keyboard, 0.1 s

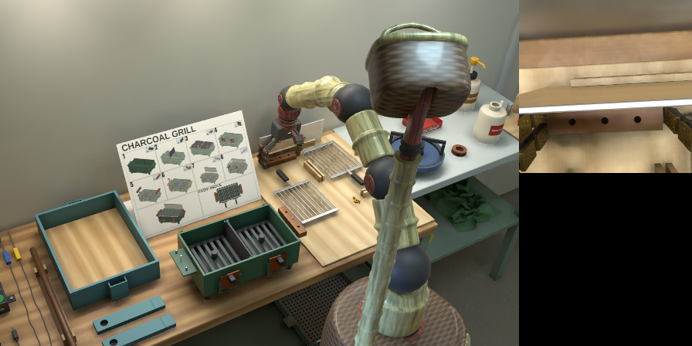R 135 1360 1793, -6 99 10, 87 0 49, 132. Base. Camera 2216, 3 62 78, 100 -5 0

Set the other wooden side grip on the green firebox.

> x40
